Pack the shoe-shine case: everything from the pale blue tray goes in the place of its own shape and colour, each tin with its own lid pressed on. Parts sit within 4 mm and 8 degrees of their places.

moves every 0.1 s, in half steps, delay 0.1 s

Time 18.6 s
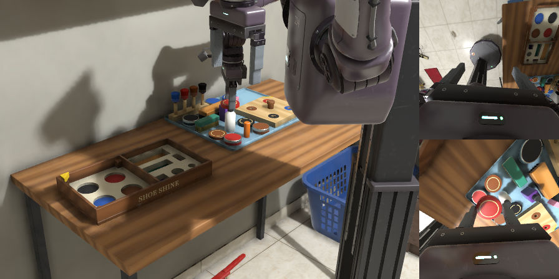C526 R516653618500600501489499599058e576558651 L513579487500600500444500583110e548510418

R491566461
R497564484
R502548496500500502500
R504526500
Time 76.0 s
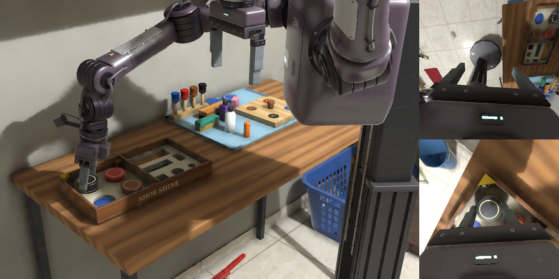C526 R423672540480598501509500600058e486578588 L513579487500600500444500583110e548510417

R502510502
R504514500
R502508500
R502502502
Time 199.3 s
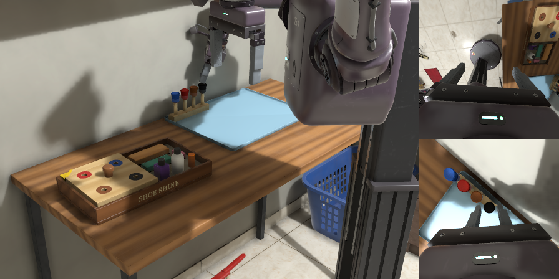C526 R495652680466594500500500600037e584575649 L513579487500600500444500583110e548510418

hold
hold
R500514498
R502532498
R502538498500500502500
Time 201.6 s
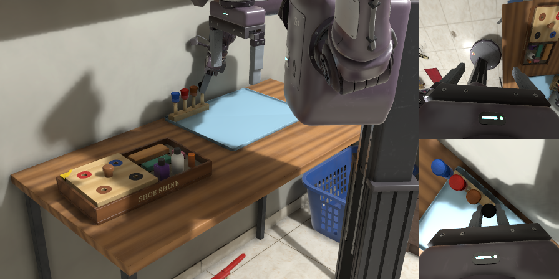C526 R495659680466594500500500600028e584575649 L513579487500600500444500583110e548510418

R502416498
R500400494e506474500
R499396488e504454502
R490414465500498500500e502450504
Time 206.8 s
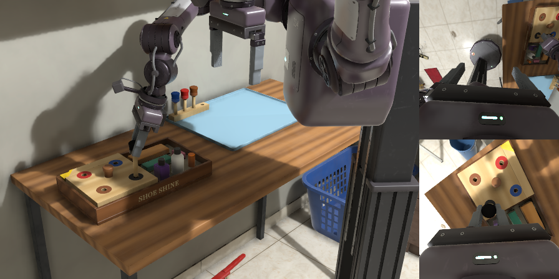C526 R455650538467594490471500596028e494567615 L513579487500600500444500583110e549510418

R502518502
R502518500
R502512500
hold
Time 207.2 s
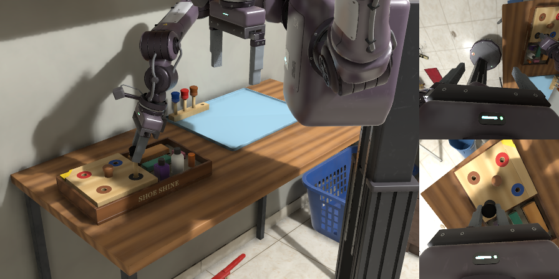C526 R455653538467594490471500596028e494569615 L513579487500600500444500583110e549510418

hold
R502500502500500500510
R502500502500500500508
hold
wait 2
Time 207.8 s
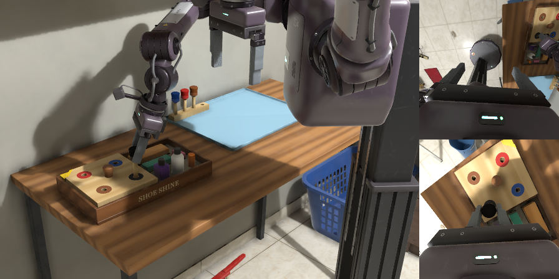C526 R455654538467594490471500596038e494569615 L513579487500600500444500583110e549510418

hold
R502490498
R502474498e498482496
R502454500
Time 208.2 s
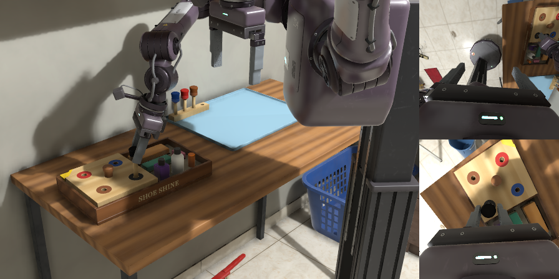C526 R455652538467594490471500596036e494567615 L513579487500600500444500583110e549510418

R504438502
R507440517
R513458543500504500500
R519478570500506500500
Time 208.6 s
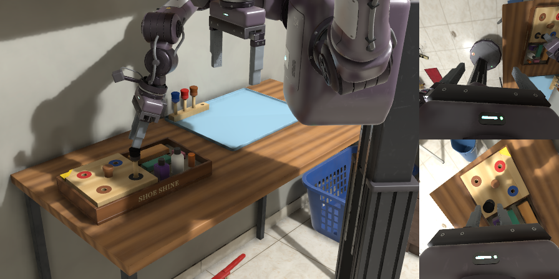C526 R455640541467594490471500596036e497562620 L513579487500600500444500583110e548510417

R524494590500506500500
R527502600500506498500e569500575
R527504600500506498500e577498572
R527504598500506500500
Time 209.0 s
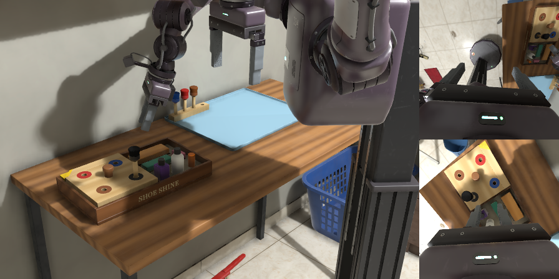C526 R460639561467594491476501597036e512562637 L513579487500600500444500583110e549510418

R527504596500506500500
R527504596502506500500
R527502598502506500500
R527502598500506500500
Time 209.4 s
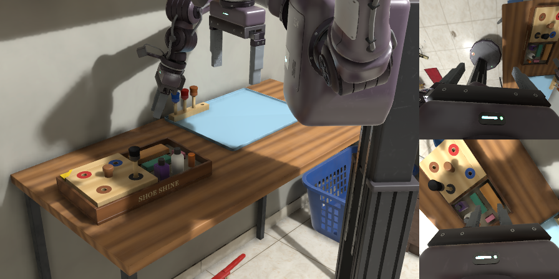C526 R465640581467594493480500598036e528564647 L513579487500600500444500583110e549510418

R527504598500506500500
R525504598502508498500
R525504596502508498500
R525504596500506500500
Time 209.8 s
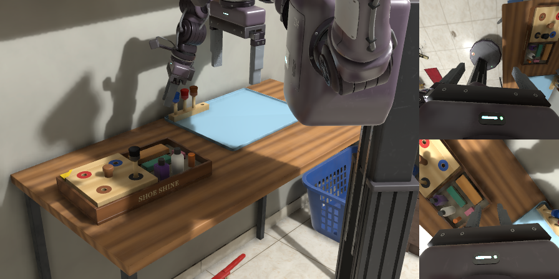C526 R470641603467594495485500599036e550566653 L513579487500600500444500583110e549510418

R527502598500506500500
R527502598500506500500e569506495
R525502596500506500500e561508492
R525502596502508500500e549508491
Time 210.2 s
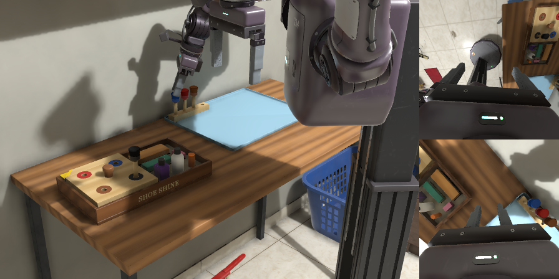C526 R476642626467594496489501599036e568566653 L513579487500600500444500583110e549510418

R527504596502508500500
R527504598502506500500
R527502598500506500500
R527504596500506500500
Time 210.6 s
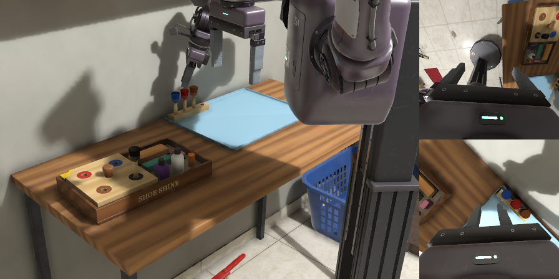C526 R481643648466594498494500600036e578567651 L513579487500600500444500583110e548510418

R527506594502506500500
R522516580502506500500e502502498
R516532555e494508502
R508534529500502500500e490502503
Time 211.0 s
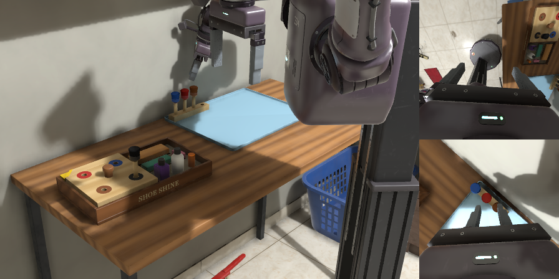C526 R487647670466594499499500600036e580567651 L513579487500600500444500583110e548510418

R503524508
R502512500
hold
hold
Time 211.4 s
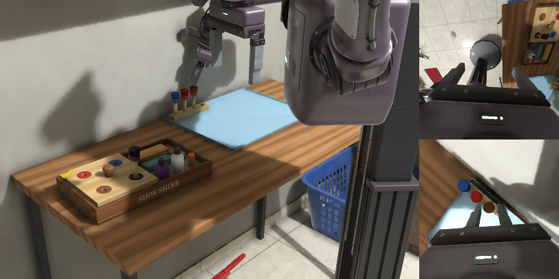C526 R487652673467594500500500600036e579567651 L513579487500600500444500583110e548510418

hold
hold
hold
R502498496
R502498494
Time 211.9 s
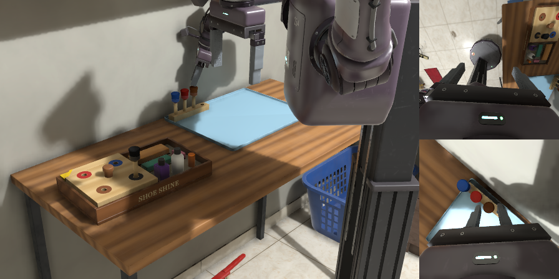C526 R487652673467594500500500600036e579567651 L513579487500600500444500583110e548510418

hold
hold
hold
R502514498502502502500
R500532498
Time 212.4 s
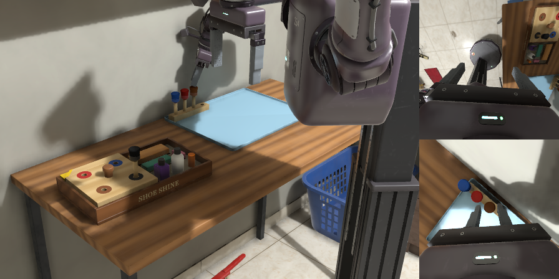C526 R487652672467594500500500600036e579567651 L513579487500600500444500583110e548510418

R500538498
R502536498
R502526498
R502514498
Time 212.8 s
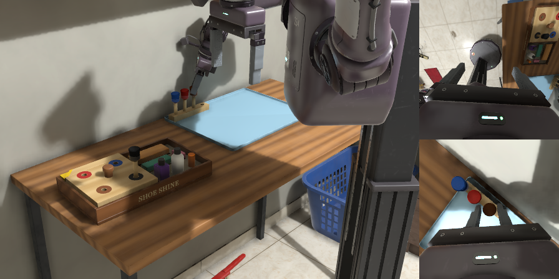C526 R487661672466594500501500600036e577567651 L513579487500600500444500583110e548510418

R502506498
hold
hold
hold
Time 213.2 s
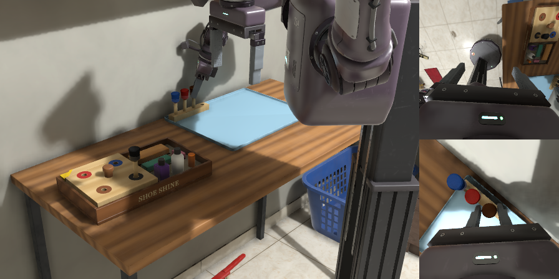C526 R487662672466594501501500600036e577567651 L513579487500600500444500583110e549510418

R502496498500500500495
hold
hold
R502498498500500500495
R502498498500500500495
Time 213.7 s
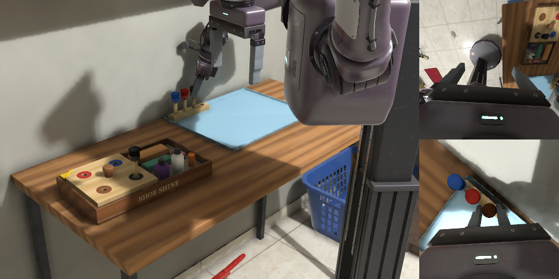C526 R487662672466594500501500600029e577567651 L513579487500600500444500583110e548510418

R502498498500500500495
hold
R502498498500500500495
R502488498
R502468498
R502440498
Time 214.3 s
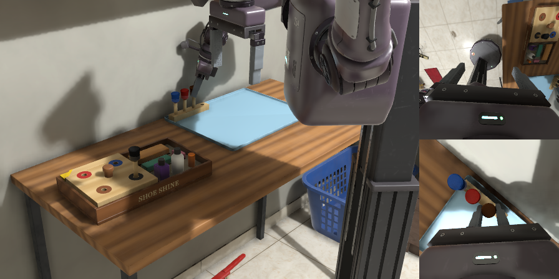C526 R487661672466594500501500600028e578567651 L513579487500600500444500583110e548510418

R502414498e519504493
R501398492e516506495
R497396486
R491416463
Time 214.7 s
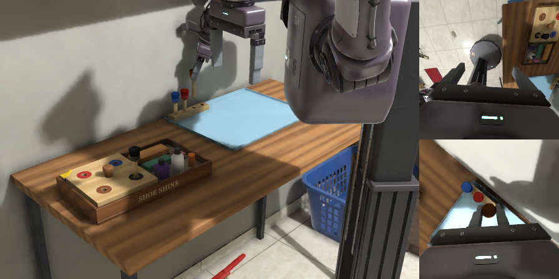C526 R487641671466594501501500600028e582567650 L513579487500600500444500583110e548510418

R477444430500500500500e490486505
R469472407
R467492397500498500500
R467500397
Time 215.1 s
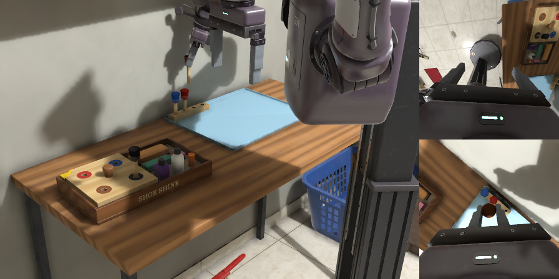C526 R482631656466594501501499600028e578565651 L513579487500600500444500583110e548510418

R467502397
R467502397
R469502398
R467500395500498500500
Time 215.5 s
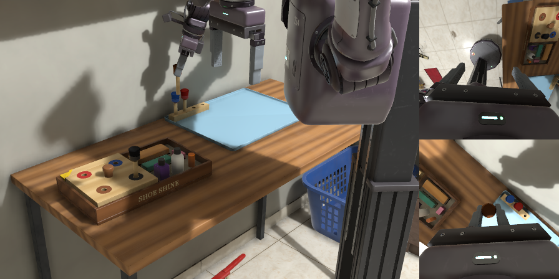C526 R474632633466594501500499600028e566564653 L513579487500600500444500583110e548510418

R467500397
R467502397
R469502398
R469500398498498502500
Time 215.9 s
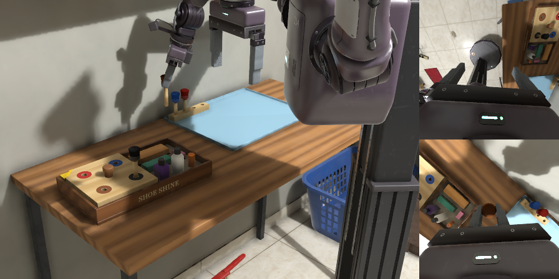C526 R466633610466594501499499600028e546565652 L513579487500600500444500583110e548510418

R467500397e396496472
R467500397e390490462
R467500397e391482450
R469502398500498500500e394472438
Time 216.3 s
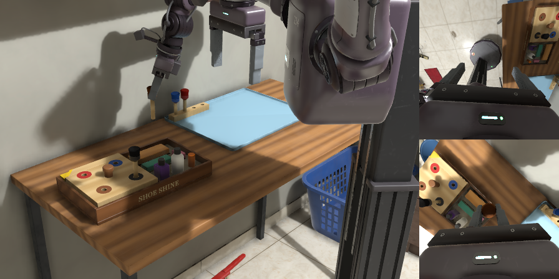C526 R459633587466594500499500600028e523563644 L513579487500600500444500583110e548510418

R469500398e403460431
R469500398e411452421
R467500399e418464412
R467500399e428484413
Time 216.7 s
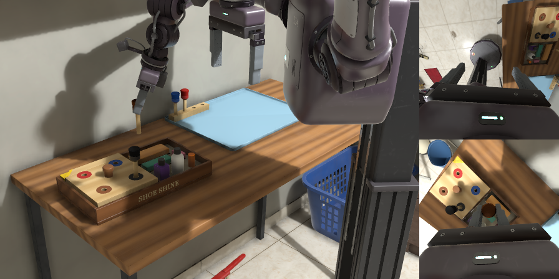C526 R451634564466594500498499600028e503554627 L513579487500600500444500583110e548510418

R469500398500498500500e434498409
R469502398e443500406
R467502399e453498404
R469508404
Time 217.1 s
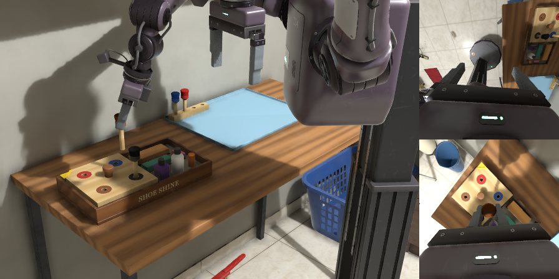C526 R445635544466594500497499600028e493553611 L513579487500600500444500583110e549510418

R473520408
R477536426
R487550459500498502500
R495546486
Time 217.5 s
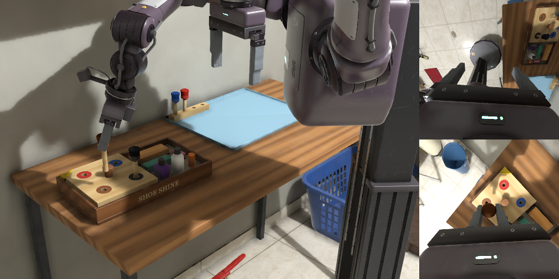C526 R438641523466594500497499600028e485558589 L513579487500600500444500583110e549510418

R500528500
R504512502
R504504502
hold
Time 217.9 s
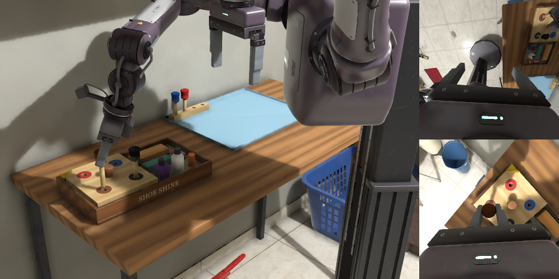C526 R437647522466594500497499600028e485560589 L513579487500600500444500583110e549510418

hold
hold
hold
hold
hold
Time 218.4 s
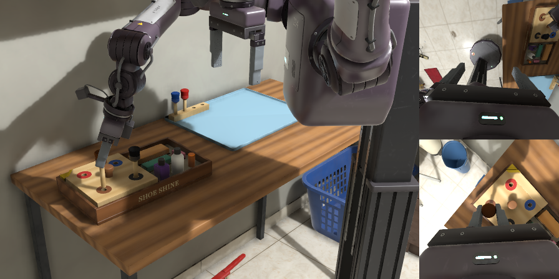C526 R437647522466594500497499600028e485561589 L513579487500600500444500583110e549510418

R502498504
R502498506
hold
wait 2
R504504500
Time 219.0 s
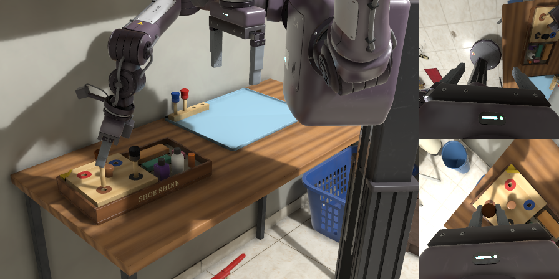C526 R437647522466594500497499600028e485560589 L513579487500600500444500583110e549510418

R504508498
hold
R504502500
hold
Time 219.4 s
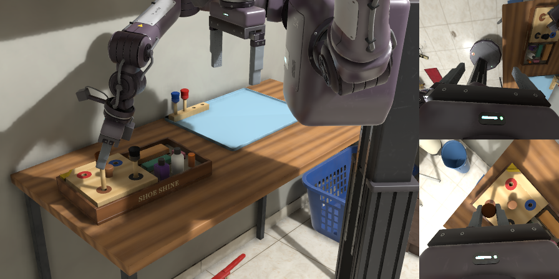C526 R437649522466594500497499600028e485561589 L513579487500600500444500583110e549510418

hold
R502498502
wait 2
R500500502
R500502502
